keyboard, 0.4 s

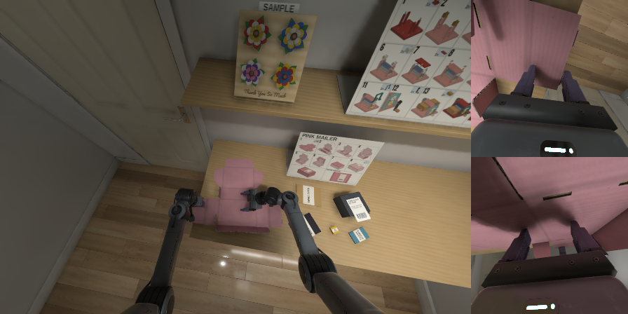R 44 924 181, -64 77 2, -3 0 -100, 80. L -215 919 164, 5 100 0, -100 5 3, 53. Base. Head 0 63. Camera 945, 0 89 45, 100 0 0

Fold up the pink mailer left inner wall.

L> d3 r10 x3
